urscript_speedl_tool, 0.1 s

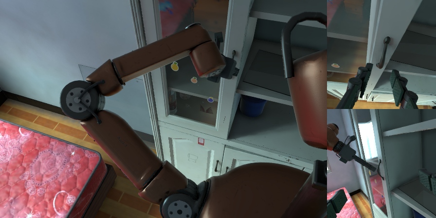R 431 649 500, -59 7 81, 80 -11 59, 138. L 169 719 742, 34 72 60, 87 0 -50, 40. Camera 2228, -6 78 63, 100 8 0

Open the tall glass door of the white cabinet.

speedl(in_tool([0.000, 0.000, 0.000, 0.00, 0.00, 0.00]), a=5) # right
rq_move(0) # right
speedl(in_tool([0.001, -0.008, 0.117, 0.00, 0.00, 0.00]), a=5) # left
rq_move(191) # left
